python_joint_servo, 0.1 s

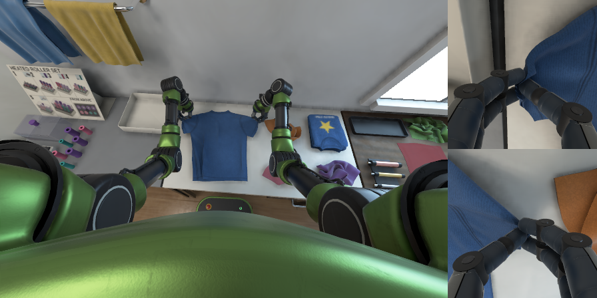R joints 1 27 78 37 -106 94, 620 -177 865, 0 -7 -100, 10 -99 7, 0, tips 0 -4 146, 12 5 147, -12 5 148. L joints 5 26 79 22 -109 87, 616 273 857, 0 33 -95, -8 -94 -32, 0, tips 0 5 146, 12 -6 148, -12 -7 148. Torso joints 617. Base. Head 3 66. Camera 94 3 1600, 40 2 -91, 5 -100 0
right.servo_j([0.018, 0.467, 1.369, 0.650, -1.853, 1.637])
right.gripper.move(0.000)
right.move_thumb(0.000, -0.004, 0.146)
right.move_index(0.012, 0.005, 0.147)
right.move_middle(-0.012, 0.005, 0.148)
left.servo_j([0.085, 0.462, 1.372, 0.380, -1.898, 1.524])
left.gripper.move(0.000)
left.move_thumb(0.000, 0.005, 0.146)
left.move_index(0.012, -0.006, 0.148)
left.move_middle(-0.012, -0.007, 0.148)
torso.move(0.617)
base.move(0.000, 0.000, 0.000)
head.move(0.049, 1.151)

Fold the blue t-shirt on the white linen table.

right.servo_j([0.047, 0.471, 1.314, 0.607, -1.832, 1.574])
right.move_thumb(0.000, 0.022, 0.130)
right.move_index(0.012, -0.014, 0.136)
right.move_middle(-0.012, -0.018, 0.135)
left.servo_j([0.094, 0.470, 1.317, 0.325, -1.861, 1.487])
left.move_thumb(0.000, -0.023, 0.129)
left.move_index(0.012, 0.017, 0.135)
left.move_middle(-0.012, 0.016, 0.136)
